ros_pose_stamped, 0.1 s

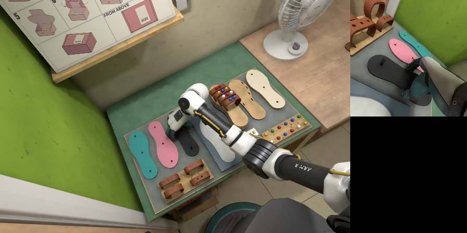R 549 -181 26, 0 1 -100, 39 92 1, 61, tips 15 8 124, 24 81 125, 7 86 125, -10 41 58, -21 40 52. Base. Camera 199 36 896, 42 -26 -87, -75 -64 -17
pose: {position: {x: 0.5490, y: -0.1808, z: 0.0262}, orientation: {x: 0.198, y: 0.980, z: 0.004, w: 0.001}}
gripper: {position: 0.0611}
thumb: {thumb_x: 0.0153, thumb_y: 0.0077, thumb_z: 0.1242}
index: {index_x: 0.0236, index_y: 0.0815, index_z: 0.1254}
middle: {middle_x: 0.0066, middle_y: 0.0860, middle_z: 0.1251}
ring: {ring_x: -0.0097, ring_y: 0.0407, ring_z: 0.0577}
little: {little_x: -0.0214, little_y: 0.0401, little_z: 0.0524}
base: {forward: 0.0000, left: 0.0000, turn_left: 0.000}

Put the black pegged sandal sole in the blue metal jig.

pose: {position: {x: 0.5490, y: -0.1808, z: 0.0304}, orientation: {x: 0.198, y: 0.980, z: 0.004, w: 0.000}}
gripper: {position: 0.0463}
thumb: {thumb_x: 0.0153, thumb_y: 0.0252, thumb_z: 0.1232}
index: {index_x: 0.0236, index_y: 0.0740, index_z: 0.1244}
middle: {middle_x: 0.0066, middle_y: 0.0785, middle_z: 0.1242}
ring: {ring_x: -0.0097, ring_y: 0.0417, ring_z: 0.0567}
little: {little_x: -0.0212, little_y: 0.0405, little_z: 0.0518}
base: {forward: 0.0001, left: 0.0001, turn_left: 0.000}
